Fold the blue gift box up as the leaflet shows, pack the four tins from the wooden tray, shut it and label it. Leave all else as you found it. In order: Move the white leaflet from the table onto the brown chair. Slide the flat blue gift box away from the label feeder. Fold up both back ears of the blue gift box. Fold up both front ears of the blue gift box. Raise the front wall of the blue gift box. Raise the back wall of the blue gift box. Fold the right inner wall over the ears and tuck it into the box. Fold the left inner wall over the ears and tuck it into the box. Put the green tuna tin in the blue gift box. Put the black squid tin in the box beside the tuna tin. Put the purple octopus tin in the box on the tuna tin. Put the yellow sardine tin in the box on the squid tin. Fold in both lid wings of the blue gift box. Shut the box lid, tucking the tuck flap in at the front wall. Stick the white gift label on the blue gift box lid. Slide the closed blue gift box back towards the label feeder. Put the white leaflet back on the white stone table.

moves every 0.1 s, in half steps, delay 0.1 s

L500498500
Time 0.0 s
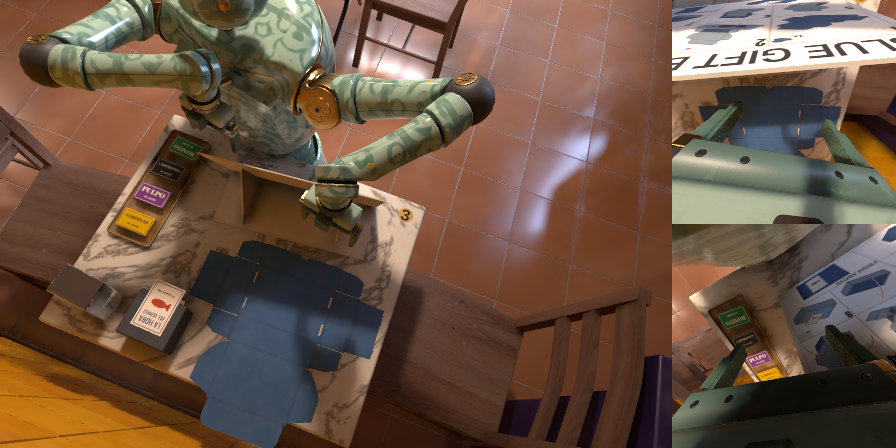C566 R444723398500600501585500447110e372673403 L512722340499600499585500448110e571655380

L493478498498504504500
L485444494497510512500
R500498503 L473422491496518524500
L463418491493528533500
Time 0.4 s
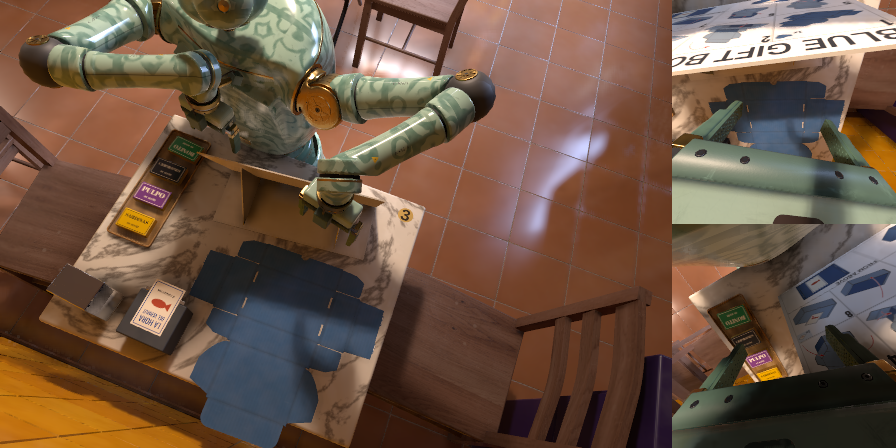C566 R443723398500600501585500447110e372673403 L507710338487599497579509440110e572655382

L445428495492534542500e524550489
L429442500492534545497e520562467
L414460506492534545500e511568449
L406478512490536543489
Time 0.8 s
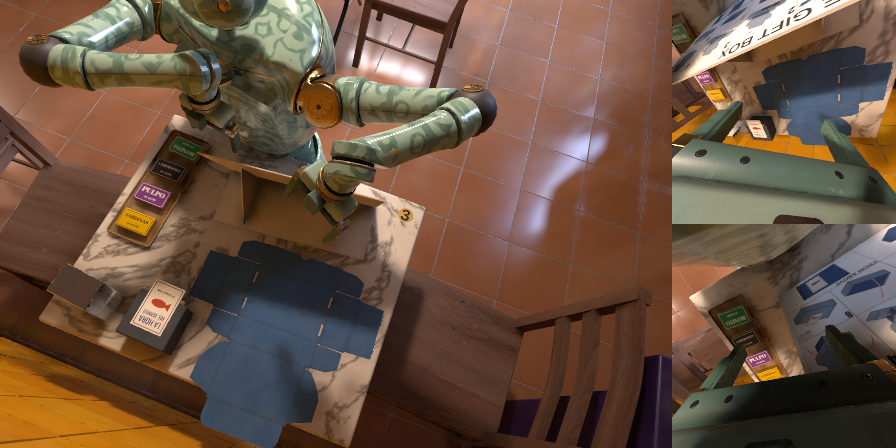C566 R444723398500600501585500447110e372673403 L492699338456590498556525421099e576666377

L403490515492532539500
L399494517493524531491
L398494519498514520500
L394496519499506508490
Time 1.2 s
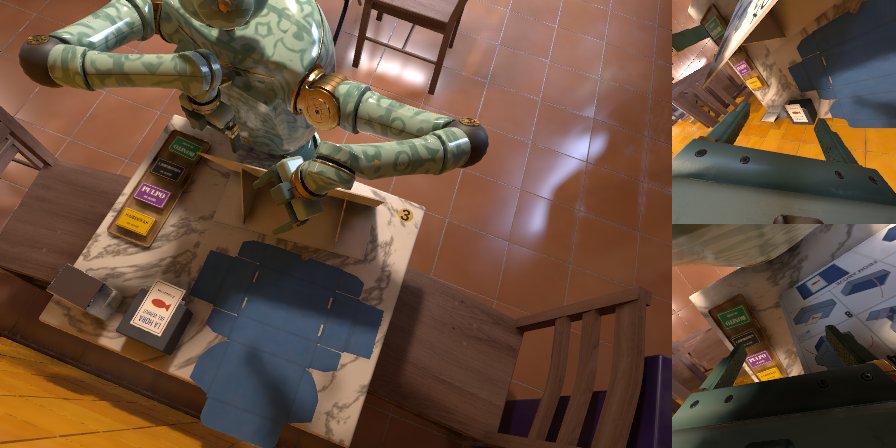C566 R444723398500600501585501447110e372673403 L474698341441581502539530413090e571668367

L391498519
L391500519500500503491
L392500518e407432468
L394500517500500503491e406458457
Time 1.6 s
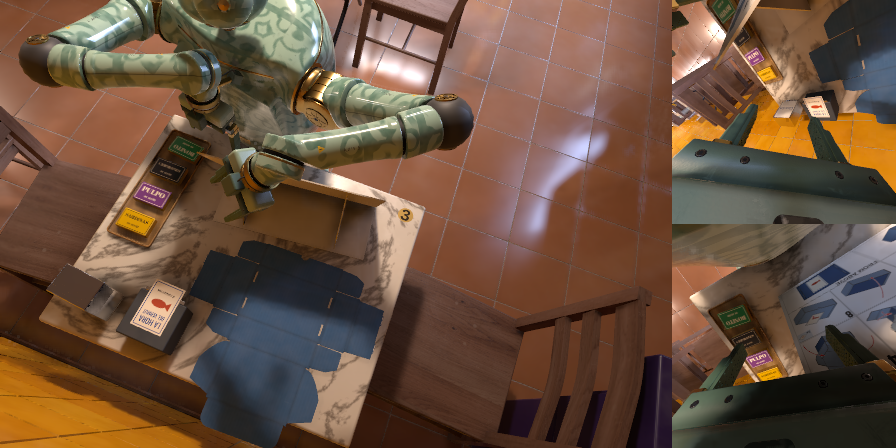C566 R444723398500600501585501447110e372673403 L448698344441581502538530412062e553648362

L392500518e404476451
L392498518501500502494e402488452
L394498519e402496455
L394498519e400504459
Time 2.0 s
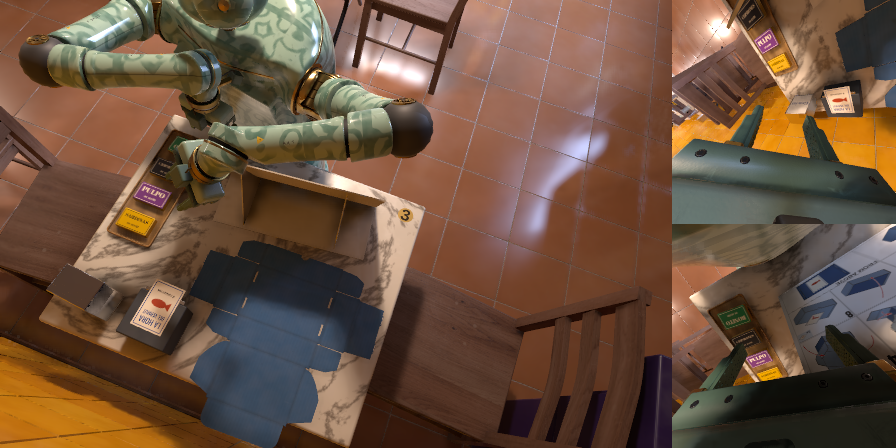C566 R443723398500600501585501447110e372673403 L425697347441581502538530413056e532644352

L402498518e409510464
L417498514e423518469
L445498510500500503500e448516479
L475500507
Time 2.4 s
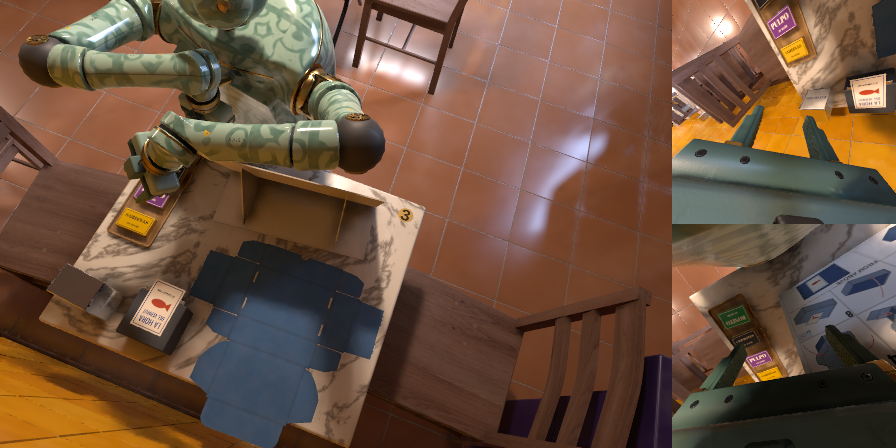C566 R443723398500600501585500447110e372673403 L411697349440580502538530413056e515646346

hold
hold
hold
L500500500 B496502501
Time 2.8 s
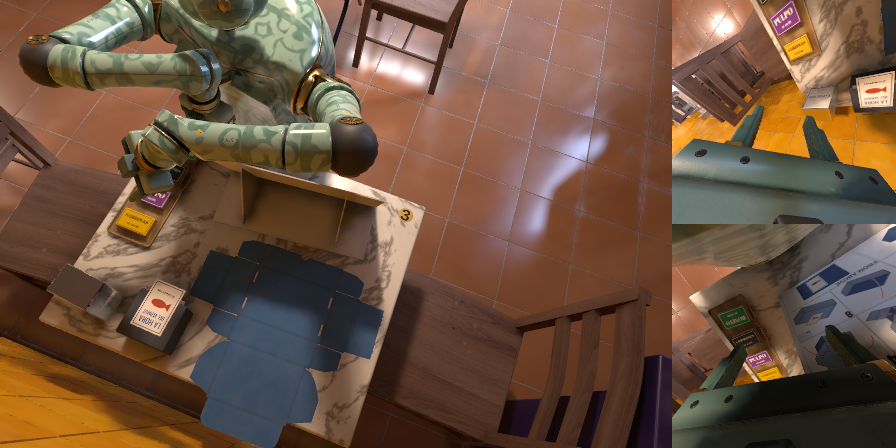C566 R443723398500600501585500447110e372673403 L410697350440580502538530413056e515647345

B487507502
B475514504
B465520506
B459523507
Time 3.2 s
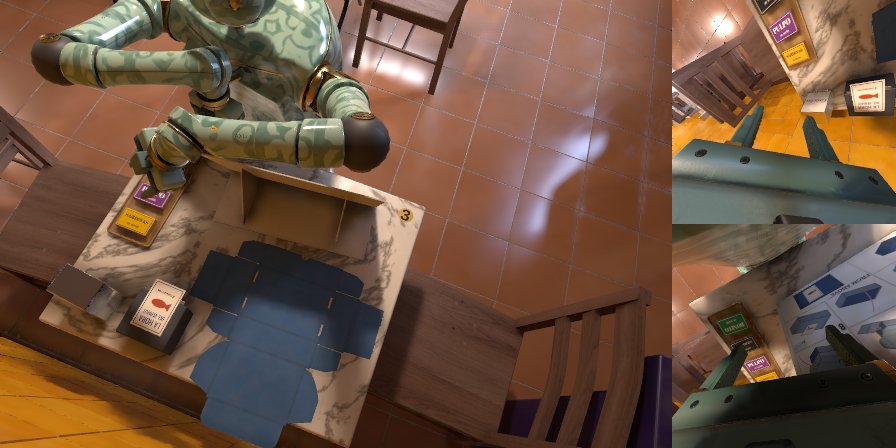C566 R453723403500600501585500448110e382673407 L420697354440580501539530413056e525647351

B457523507
B461521506
B469517505
B480511504
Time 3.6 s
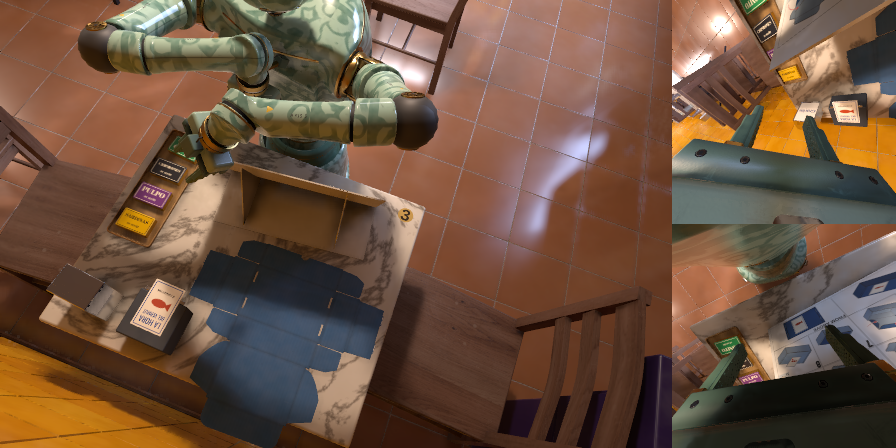C566 R472723412500600500586501450110e399673415 L441697363440580500541530414056e543647361

B492505502
B497507502
B496515503
B492525506
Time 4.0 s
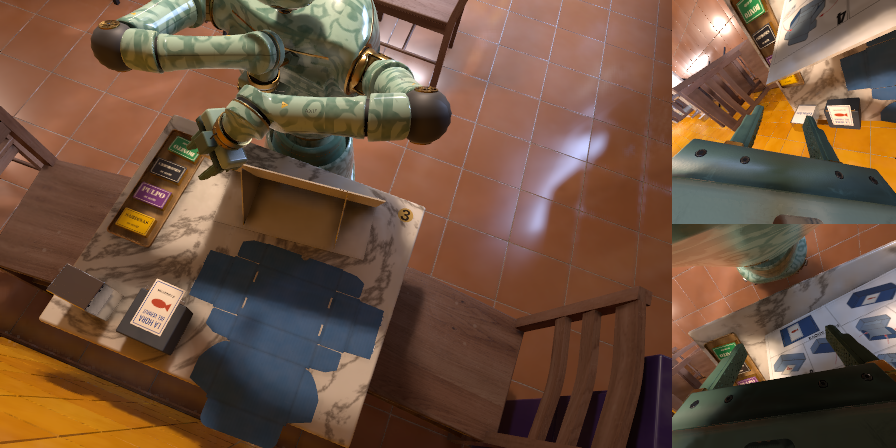C566 R475723412500600501587500450110e404673415 L443697363440580499541530414056e549647362

B489533508
B486540510
B484544510
B484546511
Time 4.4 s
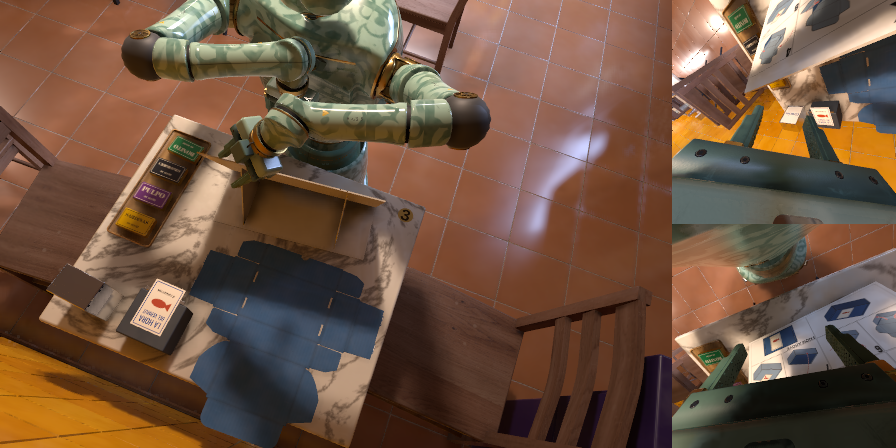C566 R497723408500600501588500453110e423673409 L467697357440580498544530415056e569647361

B484546511
B485543511
B486538509
B489532508
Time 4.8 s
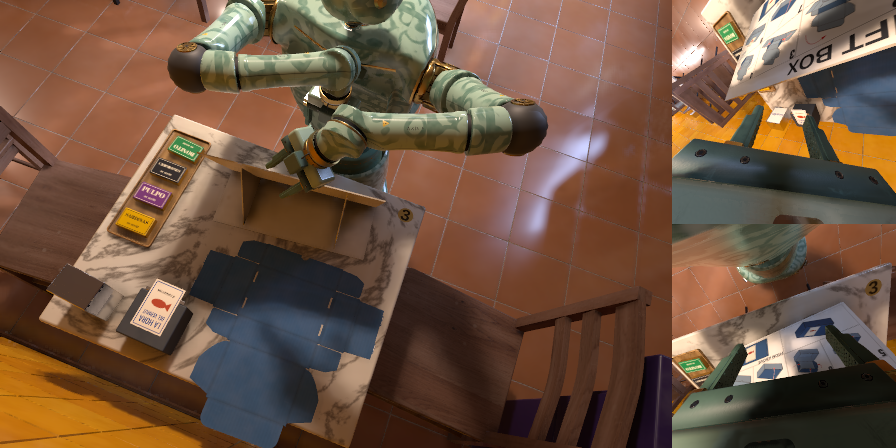C566 R516723405500600501589501455110e444673403 L488697353440580496546531417056e592647359

B491524506
B495515504
hold
hold
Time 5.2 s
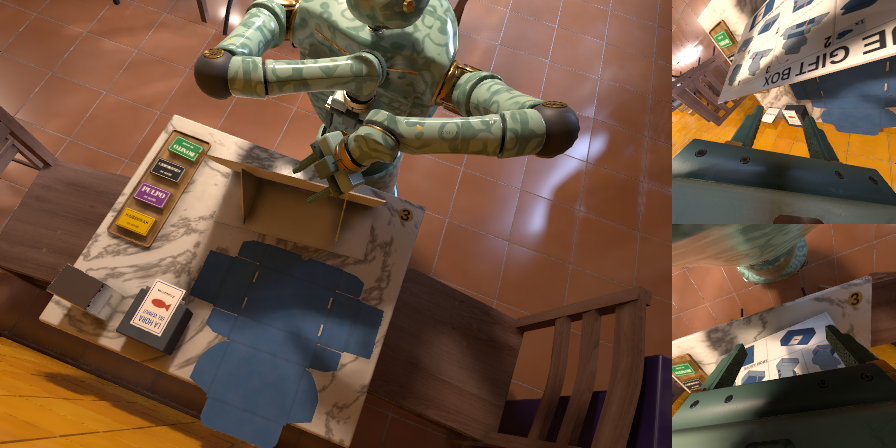C566 R525723403500600501590501456110e453673401 L497697352440580495547531417056e601647359

hold
hold
hold
hold
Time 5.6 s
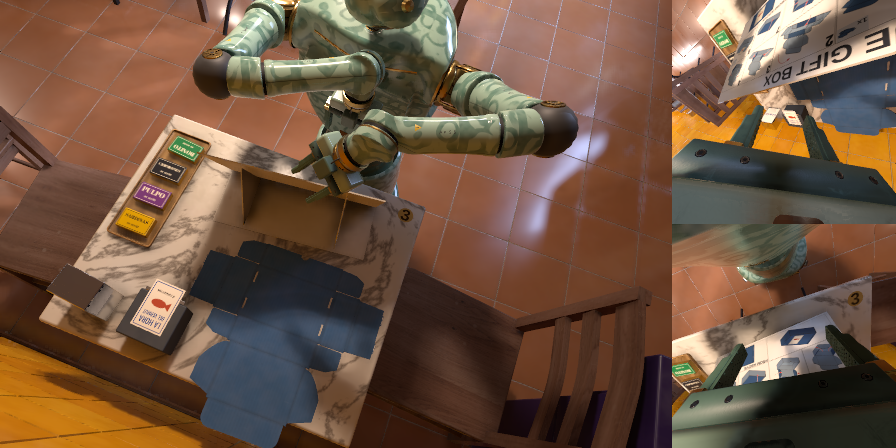C566 R524723404500600501590500456110e452673401 L496697352440580495547530417056e601647359

hold
hold
R501494502e501488504 L501500502
R501488502e500474510
